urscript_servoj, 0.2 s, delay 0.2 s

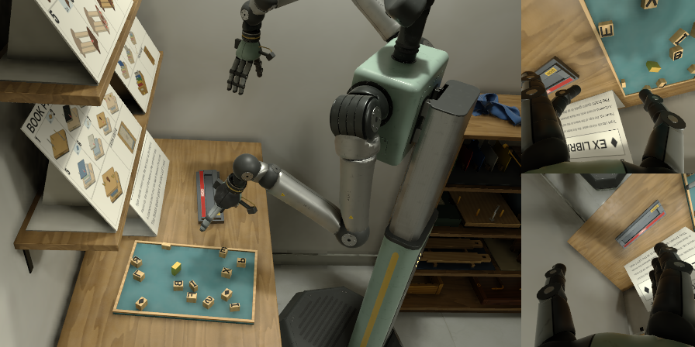R joints 128 3 -119 84 -68 40 79, 546 1 425, 0 0 -100, 0 100 0, 126, tips 0 -75 145, 23 74 147, 0 74 147, -23 74 147. L joints -17 1 14 134 29 -96 -125, 397 377 154, 36 12 -93, -10 99 9, 89, tips 0 58 146, 23 -98 133, 0 -49 147, -23 -103 129. Torso joints 839. Base. Camera -262 1307 1205, 38 -70 -61, -84 -54 9
servoj([2.2363, 0.0557, -2.0721, 1.4682, -1.1911, 0.7053, 1.3787]) # right
rq_move(0) # right
set_thumb([0.000, -0.075, 0.145]) # right
set_index([0.023, 0.074, 0.147]) # right
set_middle([0.000, 0.074, 0.147]) # right
set_ring([-0.023, 0.074, 0.147]) # right
servoj([-0.2902, 0.0223, 0.2441, 2.3315, 0.4978, -1.6774, -2.1855]) # left
rq_move(75) # left
set_thumb([0.000, 0.058, 0.146]) # left
set_index([0.023, -0.098, 0.133]) # left
set_middle([0.000, -0.049, 0.147]) # left
set_ring([-0.023, -0.103, 0.129]) # left
set_torso([0.839])
set_base([0.000, 0.000, 0.0000])

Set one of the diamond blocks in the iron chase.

servoj([2.2376, 0.0562, -2.0712, 1.4691, -1.1918, 0.7060, 1.3792]) # right
servoj([-0.1380, -0.0051, 0.4658, 2.1812, 0.4981, -1.7800, -2.4301]) # left
rq_move(132) # left
set_thumb([0.000, 0.045, 0.145]) # left
set_index([0.023, -0.102, 0.129]) # left
set_middle([0.000, -0.031, 0.147]) # left
set_base([0.000, 0.000, -0.0003])
